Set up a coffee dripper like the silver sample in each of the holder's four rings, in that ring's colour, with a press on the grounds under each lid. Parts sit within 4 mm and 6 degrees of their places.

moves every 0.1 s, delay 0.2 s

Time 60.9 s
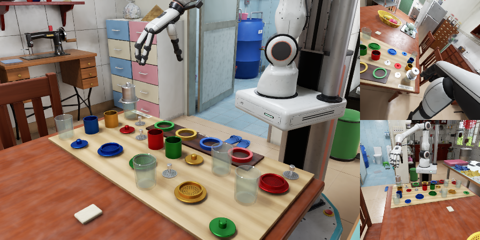C523 R483555538501600500410501456136t521485675i530648677m506649678r482650673l460647646e602455528

hold
Ri499500500m500498500
Ri497500500m500473498r500485502l500497502
Ri494500500m501437479r501441491l502469509
Ri493500499m502422446r502416458l509424494
Rm503443439r503428424l511413455
Rm502476455r501466433l506444432
Rm501495482r501493464l502483451
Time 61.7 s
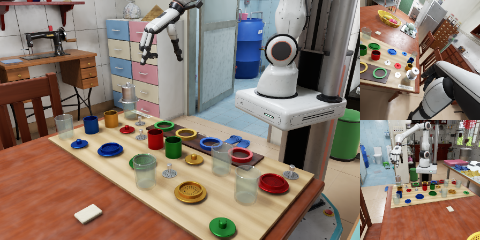C523 R483555538501600500410501456104t521484675i523646677m507574641r484574648l466590651e602455528

R500500500m500498491r501500491l501501480
Ri499501500m500500494r501501497l501501494
R500495500t500506501i499496500l501501495
R500487500t500511501i500490500l500501496
R499476498500501500500t500513501i500488500
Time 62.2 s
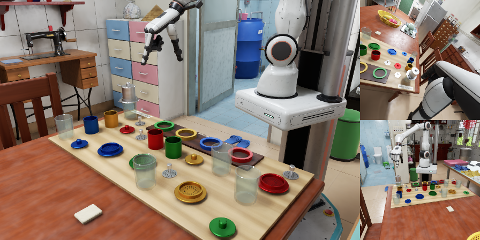C523 R483555538501600500410501456097t521484675i521644678m508562607r486557594l470554587e602455528

R496466495500503500500t500513500i500489500
R491468491500505500500t500512500i500488500
R485478487500506500500t500513500i500488500
R478494481500508500500t500513500i500489500
R471507476500510500500t500512500i500489500
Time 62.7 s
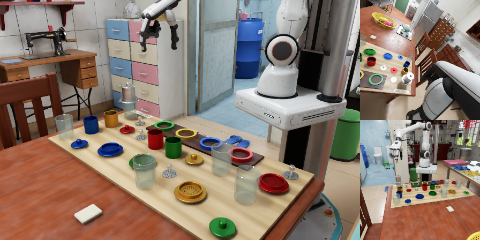C523 R479541535500600500408500461068t522504676i521624678m509562606r486557594l469555585e606455527

R467515471500511500500t500511500i500495500
R464518469500511501500t500503500i500495500
R463519468499512502500t500503500
R463519467499512502500t500499500i500499500
R463518467500512502500t500507499i500492499m500500498r500500499l501500498
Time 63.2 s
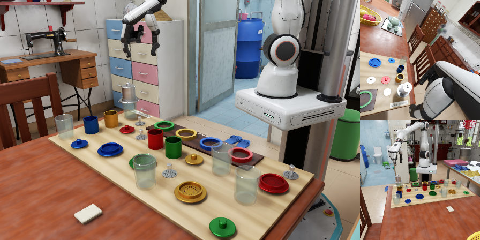C523 R462547521502600500402502480047t522519677i521612678m509562606r486557594l469555585e594455530

R462519467500513502500t500502500i500499500m500500499r500500501l501500500
R463519468500512502500t500506500i500495500r500500499l501500499
R463519468500512502500t500499500i500504500m500500501r500500501l500500501
R463519467500512502500t500499500
R463519467500513502500
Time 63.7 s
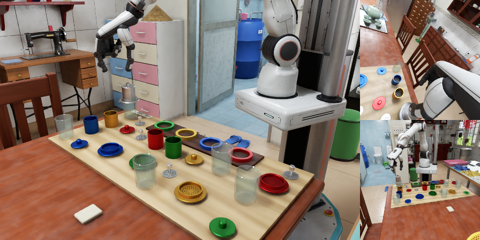C523 R441557504502600500400502504040t522524676i522608678m509562605r486557593l470555584e573459525

R463519468500513502500
R463519469501512502500
R464518469501512502500
R464518469500512502500
R467518472500510502500
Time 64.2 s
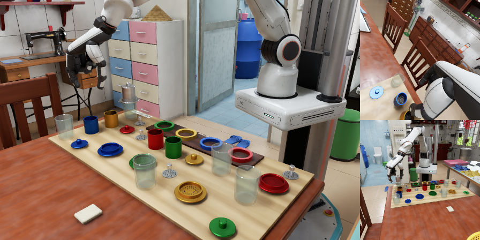C523 R420568486502600500404502528043t522522676i521611678m509562605r486557594l469555585e550471514

R472516477500508501500
R478514482500505501500
R485514488500502502500
R491513492500501502500
R494511495
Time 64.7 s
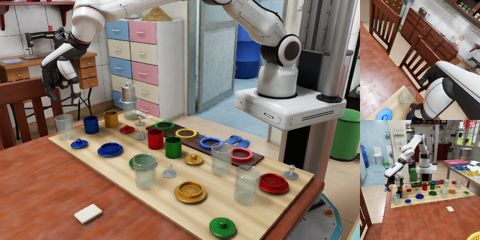C523 R405577473501600500409501542043t522522676i521611678m509562605r486557594l470555585e532491502

R497507498
R500504500
R501503500
hold
R501500501
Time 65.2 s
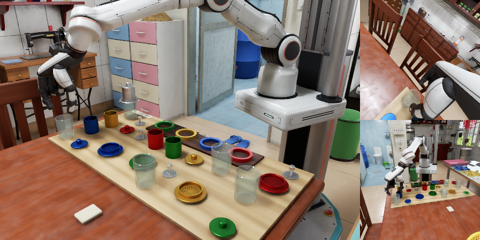C523 R402582471500600500410500543043t522522676i521611678m509562605r486557594l470555585e529497500

hold
hold
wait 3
R501498501
hold
hold
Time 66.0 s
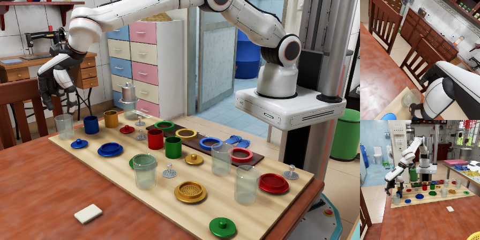C523 R402582471500600500410500543043t522522676i521611678m509562605r486557594l470555585e529496500

hold
R503503501500500499500
R504508502500500498500
R503514502
R501516501t500504500i500498500
R501517500t500509500i500492500
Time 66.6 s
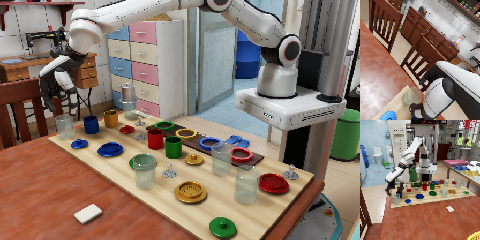C523 R403584471501600500410501543043t522522676i521611678m509562605r486557594l469555585e529497500

R501517501t500513500i500488500
R501511501i500489500
R501504501t500501500i500501500r500500499
R501501500t501505499i501496499m500500497r500500497l501501497
Rt501511498i501490498m500500495r500500496l501501496
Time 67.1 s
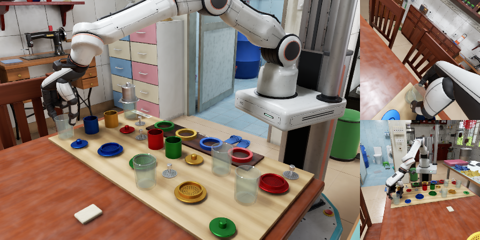C523 R403592471502600500410501543031t521530677i521604678m509562605r486557594l470555585e527499500

Rt501512498i501487498r500500496
Rt501514498i501485498m500500495r500500496l501501496
Rm500500496r500500496
R501494501t501515497m500500496r500501496l501501497
R501487501m500500496r500501496l500501497
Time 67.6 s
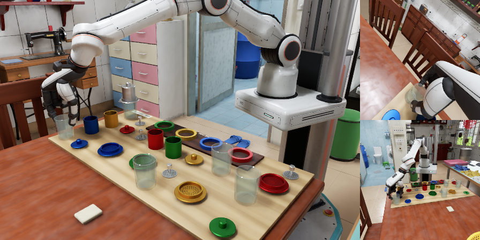C523 R403593471502600500410501543030t522531676i522603678m509562599r486557588l470557580e527499500

R502475501m500500496r500501496l500501497
R506468502m500500496r500501496l500501497
R512467502500501500500m500500496r499501496l500501497
R519471503
R527481505500501500500i502485497m500501497r499502498l500501498
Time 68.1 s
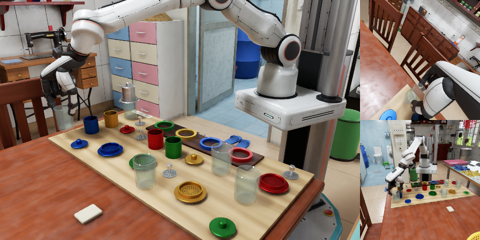C523 R405582472501600500410501543030t522532676i521603678m509562593r486558582l470558575e530495501

R534491508
R543497509500502500500
R550498509
R553499509501502499500
R554500510
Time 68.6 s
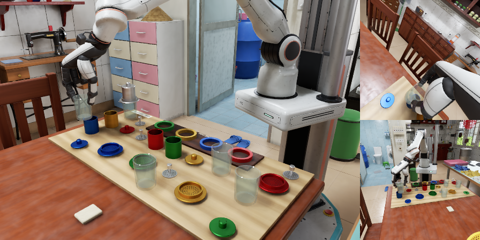C523 R423575475500600499411500545030t522532676i522603678m509563589r485560580l469560572e543479504

R554500511500502499500
R554500511500502499500
R553500510501502498500
R554500510501502498500
R554500510500502498500
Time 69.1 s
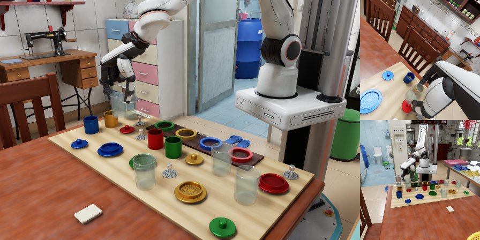C523 R452575480499600500412499548030t522532676i522603678m509563589r485560580l469560572e564464511

R552500510500502498500
R546502509
R539505507500501498500
R529510506
R518514504501501499500
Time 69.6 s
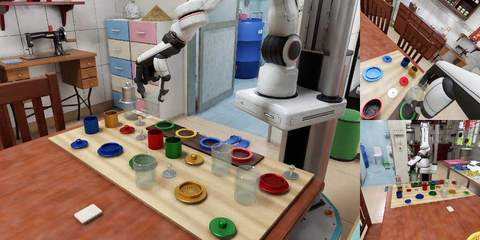C523 R480576485499600500414499551030t522532676i522603678m509563589r485560580l469560572e583456520

R509515502
R504512501
R502508501500500498500
R500504500
R500502500
